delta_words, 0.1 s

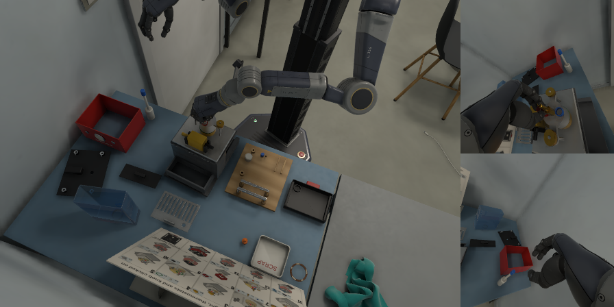R -206 658 779, -22 97 -14, -81 -26 -52, 29, tips 15 24 124, 24 69 126, 7 69 125, -10 40 66, -21 39 60. L -54 825 585, -8 100 0, 100 8 -3, 4, tips 15 -37 124, 25 -55 125, 6 -57 125, -10 -43 56, -22 -42 51. Base. Camera 1068, 3 88 48, 100 -4 0

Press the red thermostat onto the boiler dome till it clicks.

R right 0 close 1t500500500i500501499m500500500r500500500l500500500 L down 1 close 4t502484494i498508497m499509496r500500500l501501501 B500500500
